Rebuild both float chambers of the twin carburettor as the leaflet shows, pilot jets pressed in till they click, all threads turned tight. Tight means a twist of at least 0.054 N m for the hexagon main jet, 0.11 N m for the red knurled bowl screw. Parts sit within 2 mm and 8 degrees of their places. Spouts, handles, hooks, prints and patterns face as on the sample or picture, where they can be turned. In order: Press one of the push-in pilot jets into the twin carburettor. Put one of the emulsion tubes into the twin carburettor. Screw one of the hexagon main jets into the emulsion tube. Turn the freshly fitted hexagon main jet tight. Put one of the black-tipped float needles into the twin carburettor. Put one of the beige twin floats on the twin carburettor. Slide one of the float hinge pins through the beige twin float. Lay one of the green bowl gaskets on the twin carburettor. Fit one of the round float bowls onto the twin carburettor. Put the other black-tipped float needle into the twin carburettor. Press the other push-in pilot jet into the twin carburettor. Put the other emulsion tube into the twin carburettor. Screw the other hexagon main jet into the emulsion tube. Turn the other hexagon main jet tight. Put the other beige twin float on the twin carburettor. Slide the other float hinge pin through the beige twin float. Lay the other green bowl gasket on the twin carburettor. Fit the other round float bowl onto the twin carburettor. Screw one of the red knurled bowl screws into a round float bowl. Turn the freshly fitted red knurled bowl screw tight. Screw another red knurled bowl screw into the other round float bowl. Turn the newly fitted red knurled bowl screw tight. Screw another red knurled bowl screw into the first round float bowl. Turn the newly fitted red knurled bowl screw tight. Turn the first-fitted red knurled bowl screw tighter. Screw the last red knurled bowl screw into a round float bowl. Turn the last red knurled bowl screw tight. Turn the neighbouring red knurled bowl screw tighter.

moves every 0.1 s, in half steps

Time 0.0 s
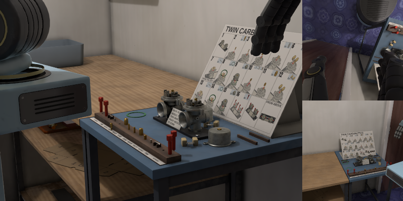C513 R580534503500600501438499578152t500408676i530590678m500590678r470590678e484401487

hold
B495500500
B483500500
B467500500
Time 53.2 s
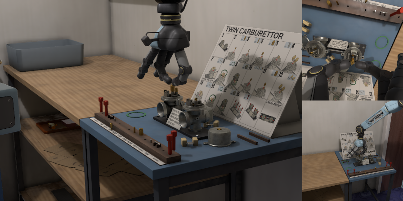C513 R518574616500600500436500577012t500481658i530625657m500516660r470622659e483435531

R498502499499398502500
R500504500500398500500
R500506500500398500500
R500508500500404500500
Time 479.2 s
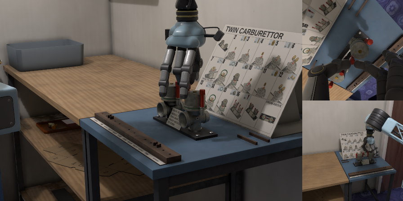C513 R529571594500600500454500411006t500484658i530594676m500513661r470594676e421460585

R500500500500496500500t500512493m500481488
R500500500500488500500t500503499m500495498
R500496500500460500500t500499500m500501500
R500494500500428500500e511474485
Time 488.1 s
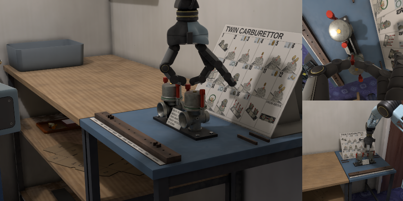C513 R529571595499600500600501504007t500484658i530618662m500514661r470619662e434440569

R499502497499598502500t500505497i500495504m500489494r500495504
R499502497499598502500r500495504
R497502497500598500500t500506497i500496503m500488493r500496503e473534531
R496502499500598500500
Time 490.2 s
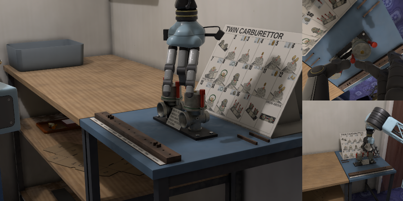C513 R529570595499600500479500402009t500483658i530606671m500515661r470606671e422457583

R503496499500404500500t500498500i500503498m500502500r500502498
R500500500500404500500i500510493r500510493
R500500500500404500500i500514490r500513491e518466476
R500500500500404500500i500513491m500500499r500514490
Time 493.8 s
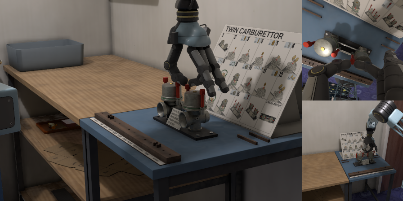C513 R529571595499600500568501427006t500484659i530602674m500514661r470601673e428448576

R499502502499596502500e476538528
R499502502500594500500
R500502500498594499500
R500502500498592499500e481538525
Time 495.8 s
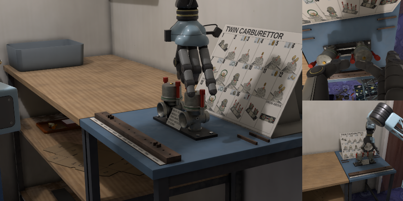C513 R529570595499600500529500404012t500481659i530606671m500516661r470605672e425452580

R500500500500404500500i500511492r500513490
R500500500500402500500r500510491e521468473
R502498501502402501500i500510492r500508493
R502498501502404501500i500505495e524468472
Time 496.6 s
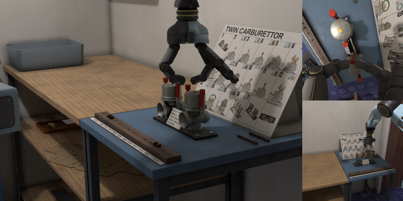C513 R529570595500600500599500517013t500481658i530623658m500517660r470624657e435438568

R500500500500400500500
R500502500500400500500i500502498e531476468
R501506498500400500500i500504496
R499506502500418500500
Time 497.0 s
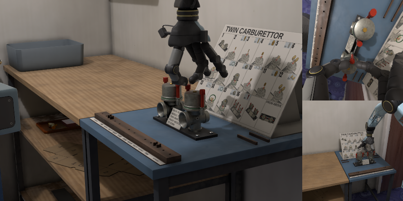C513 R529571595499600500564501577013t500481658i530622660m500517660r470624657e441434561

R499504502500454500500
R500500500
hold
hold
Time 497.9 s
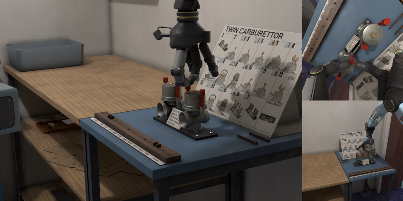C513 R529571595499600500549501587009t500482658i530621660m500515660r470624657e443433559

R500500500500536500500t500499500i500503497m500495500
R499500502500562500500t500502498m500495497
R500502500500586500500t500509494i500500499m500486491r500494505e474522529
R498502499500598500500t500516490i500497503m500478484r500493506
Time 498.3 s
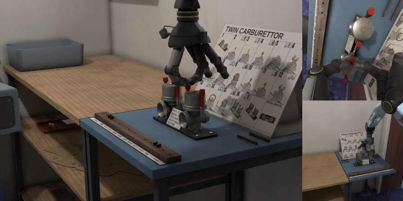C513 R529571595499600500579501561007t500482658i530620661m500513660r470623658e439435563

R498500499500602500500t500517489i500494505m500474482r500492506e467528536
R498500499500602500500t500518489i500494505r500492506
R498500499500600500500i500493505m500473482r500492506e469532536
R498500499500600500500i500494504m500473481r500492505
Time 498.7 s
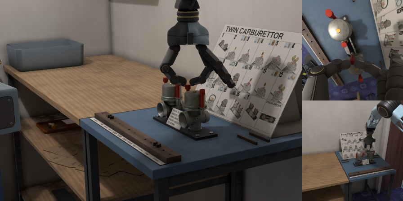C513 R530571595499600500600501495007t500483658i530612667m500513660r470613666e434441570

R498502499500600500500i500496503r500492505
R498502499500598500500i500495503r500492505e473536531
R498502499500596500500r500492505
R497502501497596501500i500498501r500492505
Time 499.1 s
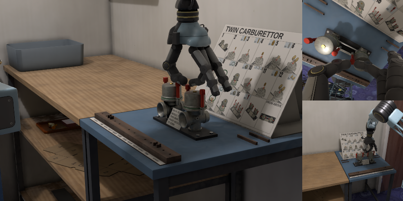C513 R529571595500600501574501433007t500484658i530606671m500514661r470604672e428447576

R498502499499596502500i500497501r500492504e478538529
R498502499500596500500i500496502
R497502501500594500500
R498502499499594502500i500495503r500498501e482536524
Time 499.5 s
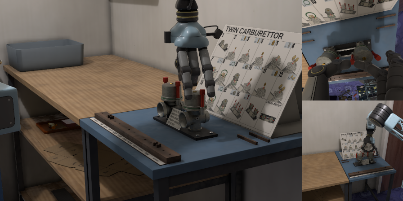C513 R529571595500600501524501403007t500484658i530603673m500514661r470596676e424454581

R498502499499592502500
R498502499497592501500
R498502499498570499500
R500502500498536499500
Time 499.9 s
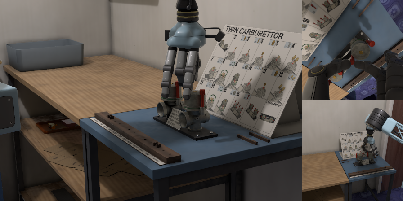C513 R529571594499600500458500409007t500484658i530598675m500514661r470595676e421460585

R498502499500510500500
Re499506502
hold
hold
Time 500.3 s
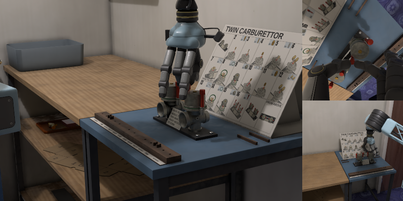C513 R529571594500600500453500412007t500484658i530598675m500514661r470595676e421461585

R500500500500494500500t500512492m500480487
R500498500500486500500t500504498m500493497
R500496500500458500500t500499500m500500501
R500494500500428500500m500501500e511472485
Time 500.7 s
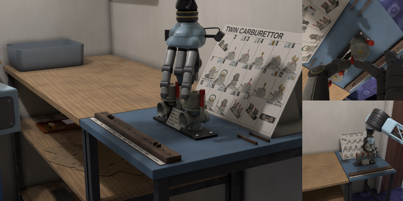C513 R529571594499600500458500409007t500483659i530598675m500513661r470595676e421460584

R500494500500408500500t500498500
R500496500500404500500m500502499
R502498501500404500500t500497500i500506497m500503500r500507497e518466478
R502498501500404500500m500503500
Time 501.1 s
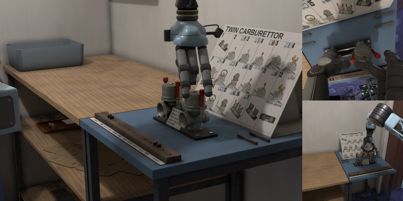C513 R529570595499600500527501404010t500482658i530599675m500516661r470596676e425453580

R500500500501404498500i500513492m500502500r500516491
R500500500500404500500t500500499i500512492r500515490e519466473
R501498498500404500500i500511492m500500499r500515490
R500500500500402500500i500511491r500513490e521470473
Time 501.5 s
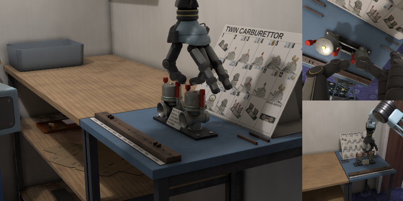C513 R529570595499600500581501442013t500480658i530613666m500517660r470614666e429446575

R500498500502404501500i500511491r500510492
R500500500500402500500
R502500501500402500500i500505496r500504497e526470471
R500500500501400498500
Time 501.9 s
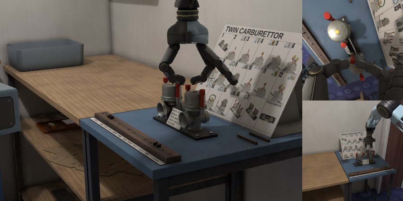C513 R529570595499600500600501498013t500481658i530623658m500517660r470623658e434440569

R500498500502400501500i500501499e527472469
R500500500500400500500
R502504501500400500500
R500508500500402500500
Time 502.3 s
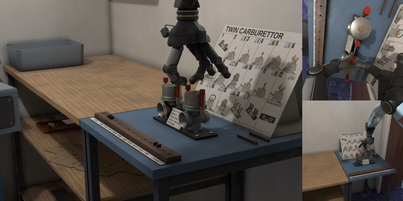C513 R529571595499600500572501569013t500481658i530624657m500517660r470625657e440434563

R501504498500430500500e521488480
R500502500500468500500
hold
hold
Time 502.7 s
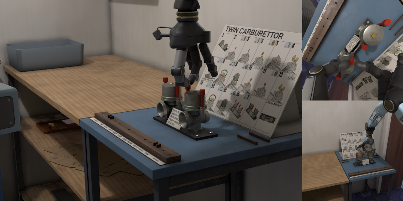C513 R529571595499600500547501588013t500481658i530624657m500517660r470625657e443433560

hold
R500500500500504500500t500502500m500497500
R500500500500508500500t500505500m500495500
R501500498500520500500
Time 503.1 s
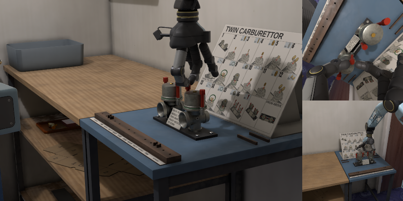C513 R529571595499600500549501587009t500482658i530625657m500515660r470625657e443433560

R500500500500536500500t500499500m500495500
R500502500500564500500t500500499m500499500
R500502500500586500500t500506496i500497503m500490494r500498502e473522531
R499502497500598500500t500512493i500493506m500482488r500494505
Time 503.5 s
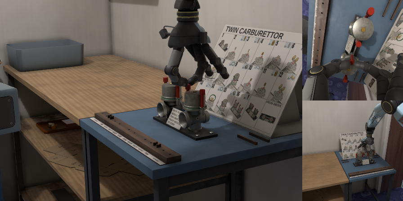C513 R529571595499600500574501567007t500482658i530625657m500513660r470625657e439435564

R499500497500600500500r500492507e467528536
R499500497500602500500t500513493i500492506m500480488r500492506
R498500499500602500500i500492506m500479487r500492506
R498500499500600500500t500513492i500492506e471534533
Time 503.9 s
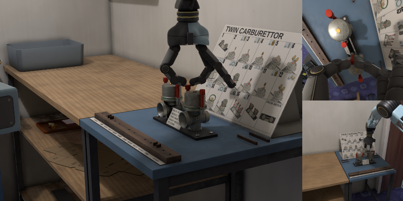C513 R530571595499600500600501504007t500483658i530616664m500513660r470616664e434441570

R498502499500598500500t500514492i500492505m500478486r500492505
R498502499500598500500i500493504m500477485
R498502499499598502500t500514491i500494503m500476484r500493504e476536530
R498502499499596502500i500493504r500493504
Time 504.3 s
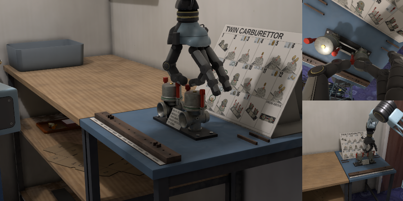C513 R530571595499600501579501439006t500484658i530606670m500513661r470608670e428447576

R498502499497596501500t500515490i500493504m500475483r500493504
R498502499498596499500i500494503m500474482r500494503e476536528
R498502499498594499500t500516490i500496502r500495502
R498502499500592500500e479538525
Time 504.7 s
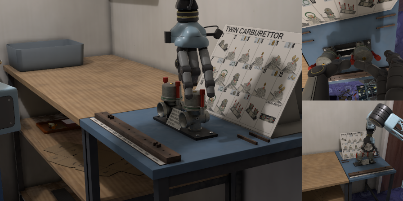C513 R530571594500600500516500401006t500484658i530599674m500513661r470599674e424454581

R498502499500592500500t500517489i500497501m500472480r500497502
R498502499499594502500
R498502499499572502500e489528515
R498502499499536502500i500499501r500498501
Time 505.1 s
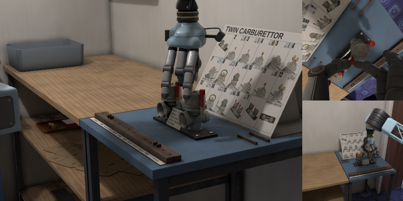C513 R530571594499600500461500408006t500484658i530596675m500513661r470597676e421461585

hold
hold
Rt500516489m500474481r500499500
R498500499500496500500t500508495m500486492
R498498499500486500500t500499500m500499500r500501500
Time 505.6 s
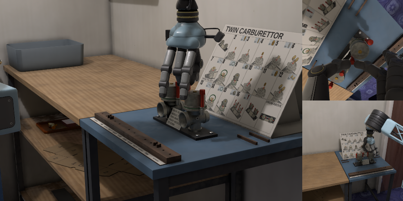C513 R529571594499600500454500411006t500483658i530595676m500513661r470595676e421462585

R500496500500458500500m500501500
R500494500500428500500t500499500e509472484
R500494500500408500500t500499500m500502500
R500496500500404500500t500498500i500502499m500503500r500501499
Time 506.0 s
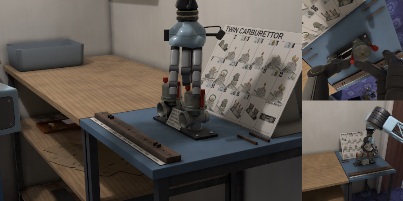C513 R529571595499600500494500400008t500483658i530595676m500514661r470596676e423457583

R502498501501402498500t500498500i500516491r500514492e518464478
R503498499501404498500i500522487r500517490
R500500500500404500500i500522486r500516490
R500500500500404500500i500515489m500500499r500514489e521466473
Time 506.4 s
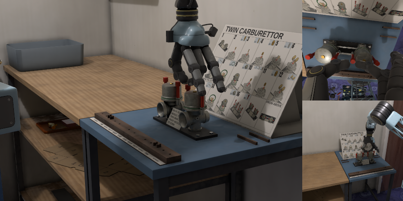C513 R529570595499600500557500418012t500481658i530615665m500517661r470611668e427449578

R500500500500404500500i500508493r500512490
R497500501500404500500i500504496r500509492e521470473
R500498500502404501500i500504496r500505496
R503500499502402501500i500505496e524470472
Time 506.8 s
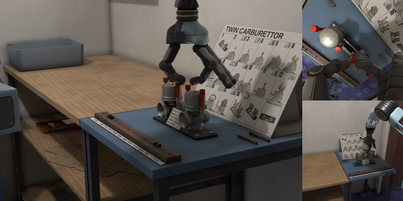C513 R529571595499600500596501472012t500481658i530620661m500516660r470623658e431443572

R502498501500400500500
R499500502501400498500i500504496r500501500
R500498500501400498500
R501500498500400500500i500501499e529474467
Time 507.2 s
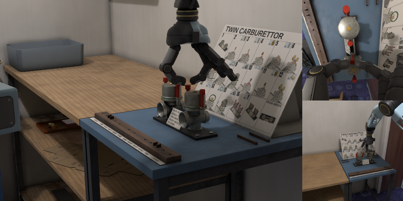C513 R529570595500600500592500540012t500481658i530624657m500516660r470625657e437437566

R500504500500400500500
R500508500500402500500e530484472
R501504498500432500500e521488481
R500502500500468500500
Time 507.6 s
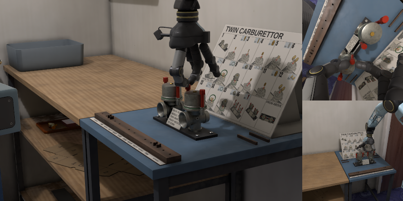C513 R529571595499600500550500587012t500481658i530625657m500516660r470625657e442433560

hold
hold
hold
R500500500500504500500t500503500m500497500
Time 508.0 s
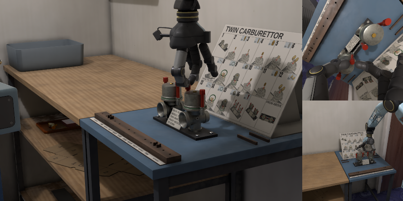C513 R529571595499600500547500588012t500481658i530625657m500516660r470625657e443433560

R500500500500508500500t500505500m500495500
R500500500500520500500t500505500
R500500500500536500500t500500499m500495500
R500500500500564500500t500503497i500498501m500495497r500499501
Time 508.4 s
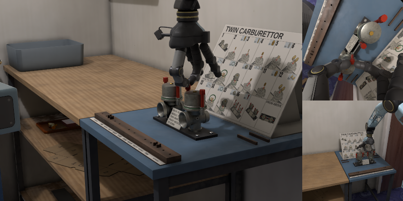C513 R529571595499600500558500581007t500483659i530625657m500513661r470625657e442433561

R498502499500586500500i500496504r500498502e473524531
R498502499500598500500t500505498i500495504m500495497r500497503
R498500499500600500500t500505498i500494505m500494497r500496503e467530536
R498500499499602502500i500497503m500492497r500497503
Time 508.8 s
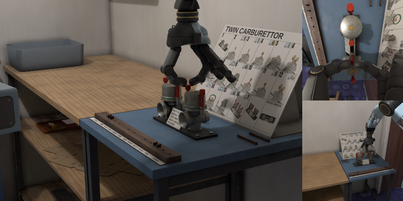C513 R529571595499600500595500530007t500483658i530618663m500514660r470622660e436438567

R498500499499602502500m500491496r500497502e470534534
R498500499500600500500t500505497i500504497m500490495r500495504
R498500499500598500500
R498502499500598500500t500506496i500501499m500489494r500495504e473534531
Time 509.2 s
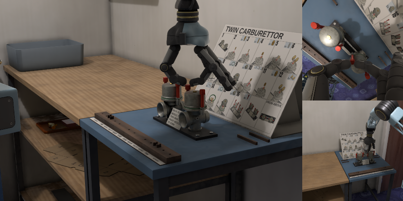C513 R529571595499600500592501462007t500483658i530618663m500514661r470617664e431444573

R498502499499598502500
R497500501498598499500t500507496i500499501m500487493r500497502
R498500499500596500500t500508496i500497502e476538528
R498500499500594500500t500508495m500486492r500498501
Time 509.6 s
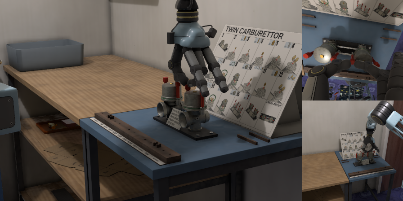C513 R529571595500600500547501412007t500484658i530617663m500514661r470613667e426451579

R498502499499594502500m500485491r500497502
R498502499499594502500t500509495i500496502m500484491r500496502e482536524
R498502499499594502500t500509494i500495503m500483490
R498502499498592499500t500510494i500494504r500497502
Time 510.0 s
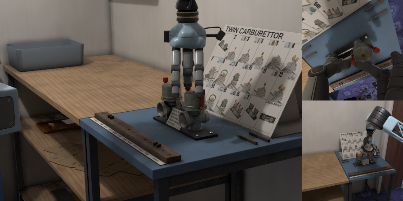C513 R529571595499600501492501400007t500484658i530613666m500514661r470609669e422458584

R498500499498570499500i500495503m500482489e486528517
R498502499500536500500
Rt500511493i500497502m500481488r500498501
Rt500512493i500498502m500480487r500497501
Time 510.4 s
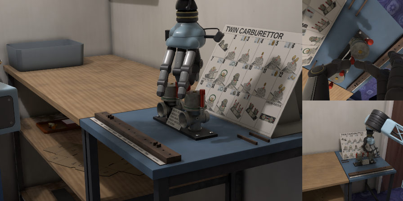C513 R529571594500600501453500412007t500484658i530607670m500514661r470607670e420462586

hold
Rt500509495i500498501m500485491r500499501
R498500499499494502500t500503499i500500499m500495498r500501500
R498498499499484502500t500499500i500501499m500501500r500502499
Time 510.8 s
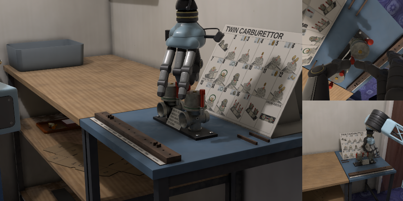C513 R529571594499600501454500411007t500483659i530604672m500514661r470605671e421462586

R500496500500454500500
R500494500501426498500t500498500m500502500e507472485
R501494498501408498500t500497500i500504498m500503500r500504498
R500498500500404500500i500509494r500509494
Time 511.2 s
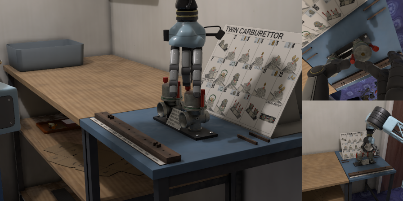C513 R529571595499600500496500400010t500482659i530607670m500515661r470607670e422457583

R502498501500404500500t500499499i500512491r500512491e518466476
R503498499500404500500i500512491r500512491
R500500500500404500500i500509493r500509493
R500498500500404500500i500506495r500506495e519466475
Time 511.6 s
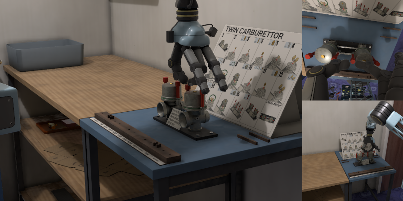C513 R529570595499600500559501419012t500481658i530621660m500517661r470621660e427449578

R500498500501404498500m500500499
R499500502501404498500i500502498r500502498e519470475
R500498500500404500500
R503500499500402500500i500501499e526470473
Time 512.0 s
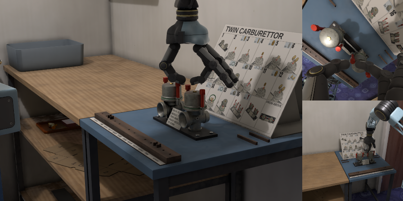C513 R529570595499600500596501474012t500481658i530624657m500517660r470624657e431443572

R500498500500400500500
R500500500500400500500
R501500498500400500500e529472467
R502500501500400500500
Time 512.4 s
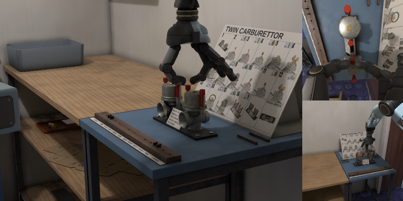C513 R529570595499600500591501542012t500481658i530624657m500517660r470624657e437437566

R500504500500400500500
R500506500502404501500e531482470
R501506498502434501500
hold
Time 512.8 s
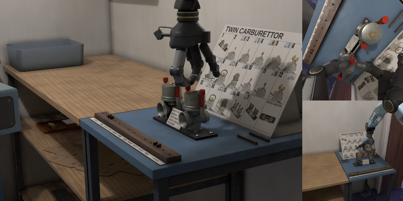C513 R529571595499600500549500587012t500481658i530624657m500517660r470624657e442433560

R500500500
hold
hold
R500500500500504500500t500503500m500497500
R500500500500508500500t500505500m500495500
